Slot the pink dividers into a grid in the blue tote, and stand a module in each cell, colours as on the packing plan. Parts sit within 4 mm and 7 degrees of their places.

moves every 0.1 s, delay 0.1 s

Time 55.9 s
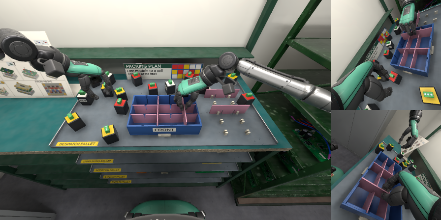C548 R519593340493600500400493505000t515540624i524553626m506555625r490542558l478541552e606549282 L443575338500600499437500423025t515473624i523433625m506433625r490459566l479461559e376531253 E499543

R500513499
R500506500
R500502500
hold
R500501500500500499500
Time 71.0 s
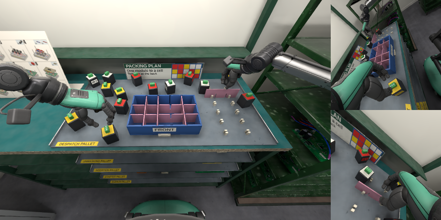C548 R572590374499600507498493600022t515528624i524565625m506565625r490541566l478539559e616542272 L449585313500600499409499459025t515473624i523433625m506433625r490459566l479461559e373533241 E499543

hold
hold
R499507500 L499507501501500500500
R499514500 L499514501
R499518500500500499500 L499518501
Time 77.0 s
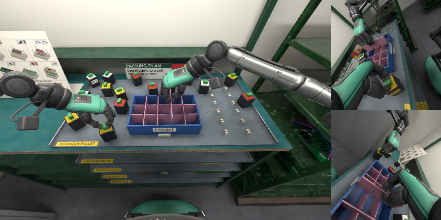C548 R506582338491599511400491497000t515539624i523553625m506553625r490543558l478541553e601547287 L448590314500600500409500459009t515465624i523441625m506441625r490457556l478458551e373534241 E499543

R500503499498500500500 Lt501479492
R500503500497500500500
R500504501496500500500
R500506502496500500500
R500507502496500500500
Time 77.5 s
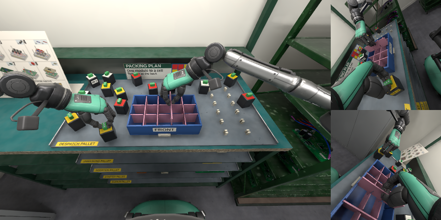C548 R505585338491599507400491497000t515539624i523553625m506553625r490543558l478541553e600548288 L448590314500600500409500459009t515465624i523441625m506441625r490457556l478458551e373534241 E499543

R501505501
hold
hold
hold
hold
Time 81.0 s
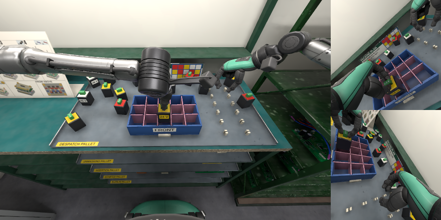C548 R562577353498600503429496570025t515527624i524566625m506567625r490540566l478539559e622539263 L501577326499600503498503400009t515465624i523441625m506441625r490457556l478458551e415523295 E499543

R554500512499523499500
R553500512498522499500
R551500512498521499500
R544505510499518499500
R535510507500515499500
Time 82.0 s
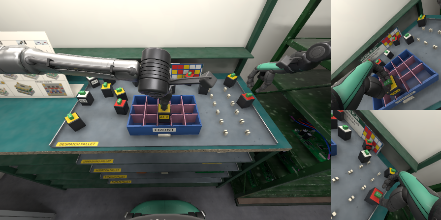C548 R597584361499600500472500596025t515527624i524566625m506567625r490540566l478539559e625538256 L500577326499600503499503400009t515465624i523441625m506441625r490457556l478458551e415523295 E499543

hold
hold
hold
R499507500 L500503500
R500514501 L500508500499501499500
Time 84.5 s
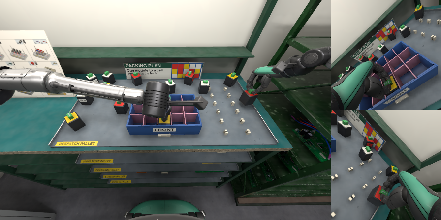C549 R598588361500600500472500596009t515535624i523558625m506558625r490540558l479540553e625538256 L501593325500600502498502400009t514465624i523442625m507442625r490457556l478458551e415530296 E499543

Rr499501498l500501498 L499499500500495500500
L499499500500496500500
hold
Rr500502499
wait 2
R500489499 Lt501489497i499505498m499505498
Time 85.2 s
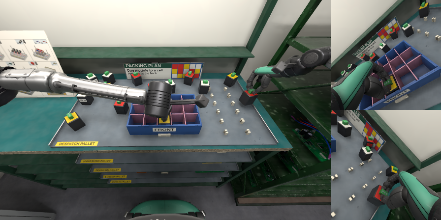C549 R598588361500600500472500596009t515535624i523558625m507558625r490543556l478541551e625538256 L500593326500600502503502400009t515465624i523442625m507442625r490457556l478458551e417530297 E499543

R500477499 L500498499t499500500i500501500m500501500
R499463499 L500498499t500501500i500499500m500499500
R496456498 L500497499t500501500i500498500m500498500
R484456493500501500500 L500493500t500501500i500498500m500498500
R471464486500503500500 L500486500t500502500i500497500m500497500
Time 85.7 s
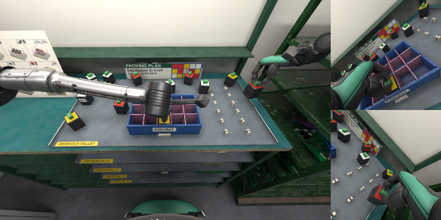C549 R597575361500600500472500596009t515535624i523558625m507558625r490543556l478541551e625535256 L501593325500600502503502400013t514468625i523440625m507440626r490457556l478458551e417530297 E499543

R461479481500504500500 L499478499t501506500i500494500m500494500r500502504l500501503
R456491478501504500500 L497472499r500501503
R453498477501504501500 L484472500500504500500t501504500r500502507l501502506e479484488
R452499476501505501500 L468476501500508500500t500501500i501498500r500500504l501501504
R451499476500505500500 L455485501500511500500r500500504l500500503
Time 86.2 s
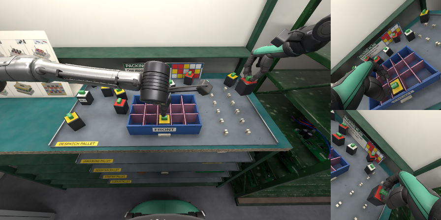C549 R577566351500600502478499598009t515535624i523558625m507558625r490543556l478541551e625534255 L498582326500600502501502400025t515473625i523434625m507434626r490458559l478459554e413525295 E499543

R451499477500504500500 L448495501499513500500r500500502l500500502
R451499478501504500500 L446499501499513500500r500500502
R452499477501504500500e491501521 L447500502499513501500
R453499476500504500500e487499526 L447500502499514501500r500500502l501500501
R453499477500504500500e484499530 L447500501499514500500r500501501
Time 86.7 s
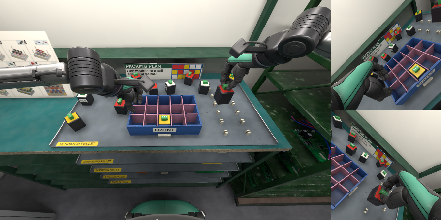C548 R552566339500600503486497599009t515535624i523558625m507558625r490543556l478541551e623535262 L473578327500600501479501402025t515473625i524433625m507433626r490458564l478460558e386527272 E499543

R453499477501504500500 L446499501500514500500
R455503478501504500500 L446500502500513501500r500501501l500501501
R465511483500503500500 L446500502499513501500
R476520489500502500500 L447500502499514500500
R489522494 L448500502499514500500
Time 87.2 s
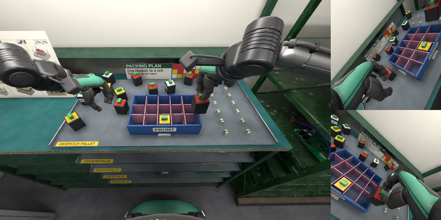C548 R530568328501600504493496600009t516535624i523558625m507558625r490543556l478541551e613536277 L444578328500600500456500410025t515473625i524433625m507433626r490460566l479461559e374531245 E499543

R496518497 L448499502500514501500
R500510499 L449499501500514501500
L450501501499514501500
L457506501499512501500
L467511501500509500500
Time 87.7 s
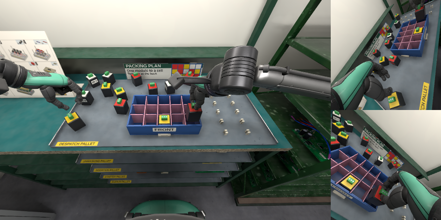C548 R526575326501600504494496600009t515535624i523558625m507558625r490543556l478541551e611539279 L417578329500600500435500424025t515473625i524433625m507433626r490460566l479461559e372532233 E499543

L481515500500505500500
L492516500
L499510500
hold
hold
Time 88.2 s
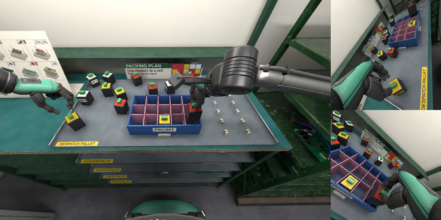C548 R526575326501600504494496600009t515535624i523558625m507558625r490543556l478541551e611539279 L407585329500600499429500429025t515473625i524433625m507433626r490460566l479461559e372533232 E499543

hold
hold
R500504500500502501500 L500507500
R500508500500503501500 L500515500500501500500
R500511499 L500519500
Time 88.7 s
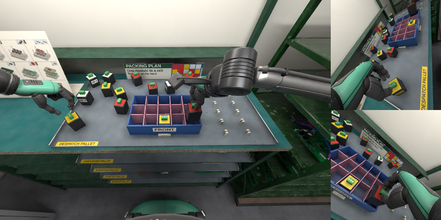C548 R526576326500600504496496600009t515535624i523558625m507558625r490543556l478541551e611539279 L407587329500600499429499429025t515473625i524433625m507433626r490460566l479461559e372533232 E499543

R500513499 L500517501t500496500i500503500m500504500
R500519499e501504498 L500515500501500500500t500494500i500505500m500506500
R500523500 L500511500t500494500i500505500
R500523500 L500506499t500494500i500505500m500506500
R500521499 Lt500495500i500505500m500506500
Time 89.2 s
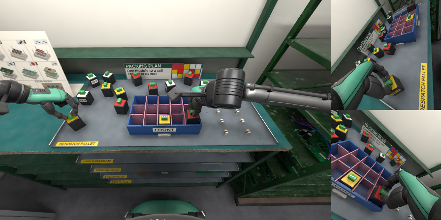C548 R526586326500600504497496600009t515535624i523558625m507558625r490543556l478541551e611542278 L407595329500600500429500430015t515468625i524438625m507439626r490460566l479461559e372533233 E499543

R500515499t501521492i499490496 Lt500495500i500505500m500504500
R500511499 Lt500498499i500502500
R500505500 Lt501489496i499504498m499505497r500500499l500500499
L499500500t502481493i498508497m499509495r500500497l501500497
L499497500t503475490i498511496m499512494
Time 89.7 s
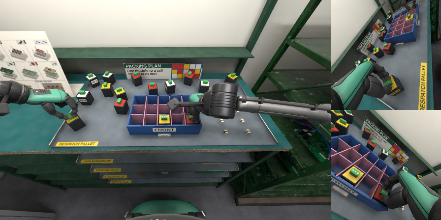C548 R526592326500600504497496600009t515535624i524558625m507558625r490543556l478541551e611545278 L407595329500600500429500430010t515466625i524441625m507441626r490460566l478461559e372533233 E499543

L500492500r500500497
L501487500r500500497l501499497
L501486500t502477491
L500489500m498512494r500500497
Lr500500497l500500498
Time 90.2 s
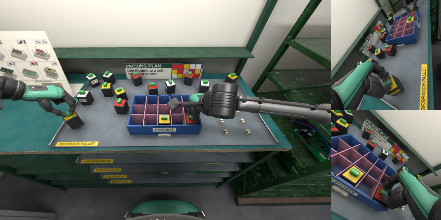C548 R526592326500600504497496600009t515535624i524558625m507558625r490543556l478541551e611545278 L407590329500600500429500430009t515465624i524441625m507442626r491460561l479460555e372533233 E499543

hold
Lr500499497l500500498
Rt501516494i498493497m499492496 L501498500
R501499500t500505498i499497499m500497499 L501489500
Rt500499500i500501500m500501500 L500477499r499499499l500499499
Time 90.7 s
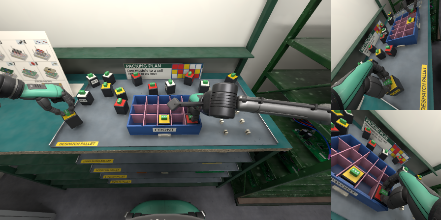C548 R526592326500600504497496600009t515535624i524558625m507558625r490543556l478541551e611545278 L407589329500600500429500430009t515465624i524441625m506442626r491459557l479460552e373533233 E499543

R500498500t500499500m500501500 L501464499
R500497500t500499500i500502500m500502500 L504456499500499500500
R500492500t500498500i500502500m500502500 L517457499500495500500r500499499l500499499
R500485500t500495500i500506500m500506500r500499501l500499501 L531465498500491500500
R500475500t500494500i500506500m500506500r500499502l501497503 L544479498500488500500
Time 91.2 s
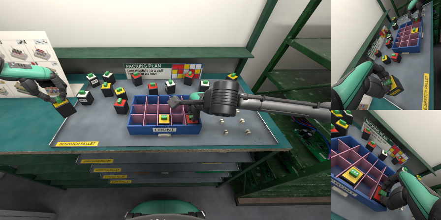C548 R526590326500600504497496600015t515531624i524561625m507561626r490543556l478541551e611545278 L412570329500600500432500427009t515465624i524441625m506442626r490458556l478459551e373532232 E499543

R502469503t500496500r500498506l501498505 L550491498500486500500
R508471517500501500500m499502500r500499504 L553498498500485500500
R515478534499503500500r500497504l500500503 L553500498501485500500
R520488545499504500500r500499505e499492502 L553500498501485499500
R522495550499504500500l500500502 L553499498501484499500
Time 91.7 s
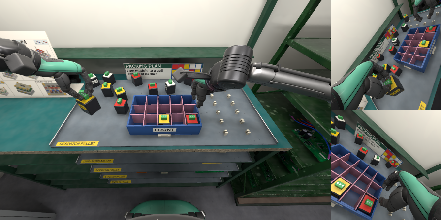C548 R530577336500600503499497600025t515526624i524566625m506567626r490540562l479539556e611540279 L438567328499600501452500412009t515465624i524441625m506442626r490458556l478458551e373531240 E499543

R523499551499504500500 L554498498501484499500i497511495r500499500e512491544
R522501552499504500500l500500502 L554499498501485499500
R522501552500504500500r500500501 L553499498501485499500
R522501552500504500500l501500502 L553500497501484499500
R523500551500504500500 L552499497501485500500
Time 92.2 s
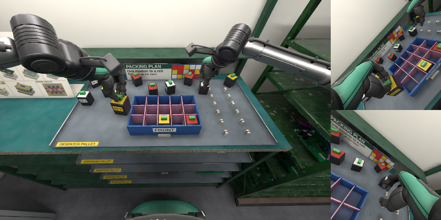C548 R542577363500600501506499600025t515526624i524566625m506567626r490540566l478539558e607539283 L466568327500600502478502402009t515465624i523441625m506442626r490457556l478458551e381528264 E499543

R522501549500504500500e483497515 L550502498500486500500e544489552
R519506543500504500500 L539511498500489499500
R515511534 L527520498501492499500
R508515520501502500500 L513522499
R503516508 L504518499500499500500t501478491
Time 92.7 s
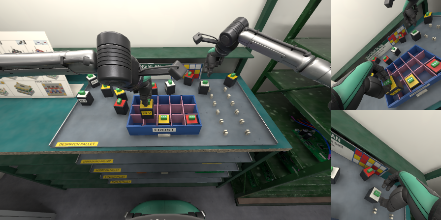C548 R551580385500600499512501599025t515526624i524566625m506567626r490540566l479539560e598539290 L487573325499600503498503400009t515465624i523441625m506442626r490457556l478458551e400525286 E499543

R500511501 L500510499
R500504500
hold
hold
hold
R500507500 L500503500
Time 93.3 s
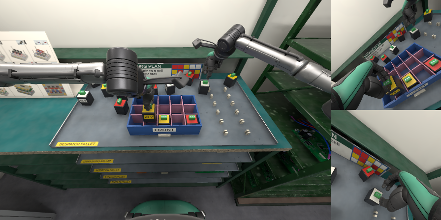C548 R552584386500600500513500599025t515526624i524566625m506567626r490540566l479539560e598541291 L487577326499600502498502400009t514465624i523441625m505442626r490457556l478458551e402528288 E499543

R499514500 L501507500499500500500
R499519499500499499500 L501511500
R500518500t500502500i500498500m500497499 L500513500
R500515500500500500500t500504500i500496500m500494499 L500518499e501506501
R500511499i500496500m500495500 L501522499e500507501
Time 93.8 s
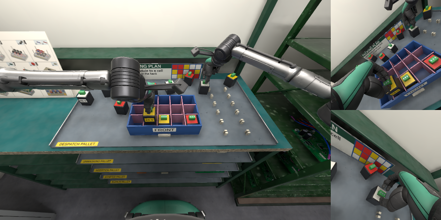C548 R552591386500600500512500599023t515527624i524566625m506565625r490540566l479539560e597544290 L487582326499600501498501400009t514465624i523441625m505442626r490457556l478458551e402530288 E499543

R500506499t500504500i499495500m500496500 L501523500e500509501
Rt500503500i499495500m500496500 L500520500e501509501
Rt500503500i500495500m500495500 L500516499e501507501
Rt500503500i500495500 L500511499
Rt500499500i500497500m500501500 L501504500
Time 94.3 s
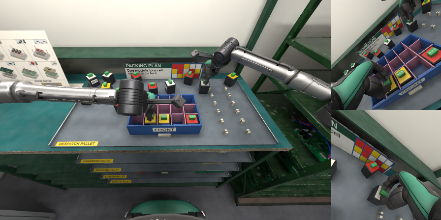C549 R552593386500600500513500599012t515532624i524559625m506559625r490540566l479539560e597545290 L487593325499600501498501400009t514465624i523441625m505442626r490457556l478458551e403533289 E499543

Rt501508498i499497499m500497498r500500499l500500499
R500496500t502517494i498494497m500493496r500500497l500500497
R500492500t503523492i498491496m499490495 L499499500
R499487500t502521492i498490496r500500497e501493500
R499486499i498489496m499490496r500500497l501501497e501491501
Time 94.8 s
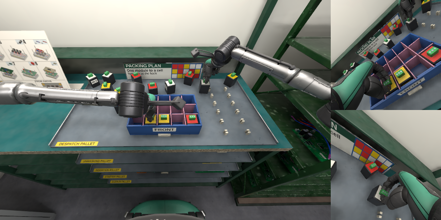C549 R552592386500600500513500599009t515534624i523558625m506558625r490540563l479539557e597545290 L488594325499600501498501400009t514465624i523441625m505442626r490457556l478458551e403534289 E499543

R500489499r500500497 L500499499
Rr500500497
Rm500490495r500500497l500500498
R500499500
R500497500r500501497l500500498 Lt501483494i499508497m500509496
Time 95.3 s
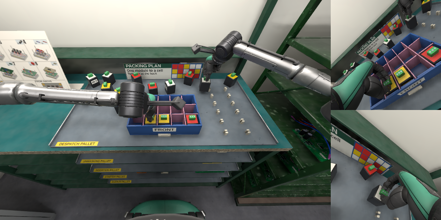C549 R552588386500600500513500599009t515534624i523558625m506558625r490540559l479540554e598542290 L488594325499600501498501400009t514465624i523441625m505442626r490457556l478458551e403534289 E499543

R500487500 Lt500494498i500503499m500503498
R500475499 L500498499t500501500i500499500m500499500
R498461497r499501499l500501499 Lt500501500i500499500m500499500
R495454493500499500500 L500497499t500502500i500498500m500498500
R485459481500497500500 L500492500t500502500i500498500m500498500
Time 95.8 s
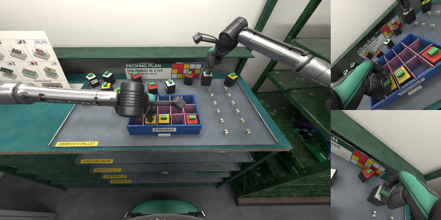C549 R551577385500600500513500599009t515534624i523558625m506558625r490541557l479541552e598539291 L488593325499600501498501400013t514467624i523439625m506440626r490457556l478458551e403534289 E499543

R475471469501495500500t501520493r500502499l500501499 L500486500t500506500i500494500m500494500r500501501l500501501
R468485460501494500500e510494493 L500478499t501505500i500494500m500494500r500500503
R465494457501494500500e509496493 L497472500i500496500r500501504l500501504
R464499456501494500500 L485471506r500503504l500501504
R466502457501494500500 L471476512499500500500r500502506l501501506
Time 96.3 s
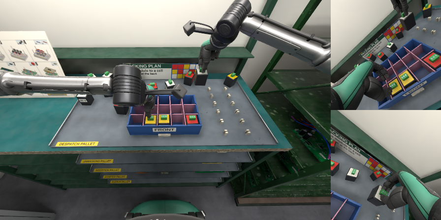C548 R537567368500600503503497600009t515534624i523558625m506558625r490543556l478542551e602535288 L487583326499600502498502400025t514473624i523433625m506433626r490458559l478460553e402531288 E499543

R471510464500495500500 L460486518i501500500
R478517473500496500500 L454494521r500500504l501501504
R487520485 L452499522m501500499l500500502
R495518494 L452500522r500500502e476500469
R499511499 L452500522l500500501
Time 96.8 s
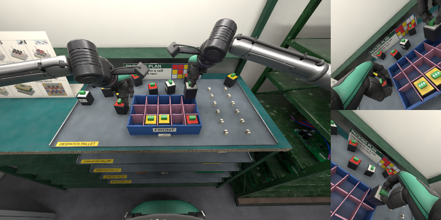C548 R526574354500600504497496600009t515534624i523558625m506558625r490543556l478542551e603538287 L465579336500600501498501400025t515473624i524433625m506433625r490460565l479461559e388530275 E499543

L452499522500500500500
L452499522
L451499522
L451500522499500500500
L452500522
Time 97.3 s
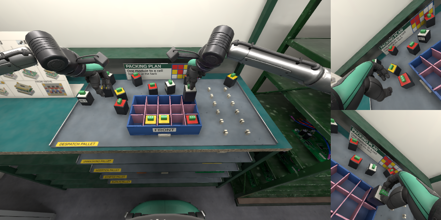C548 R526576354500600504497496600009t515534624i523558625m506558625r490543556l478542551e603540287 L439579348500600500498500400025t515473624i524433625m507433625r490460566l479461560e380531262 E499543

L453499522
L452499522
L453500521e499498498
L455500520
L462505518
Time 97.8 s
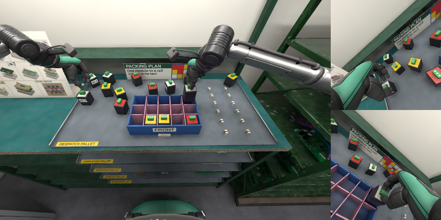C548 R526575354500600504497496600009t515534624i523558625m506558625r490543556l478542551e603539287 L414578360500600499498499400025t515473624i524433625m507433625r490460566l479461560e378531258 E499543

R500499499 L470511514
L483515508
L493515503
L498510500
hold
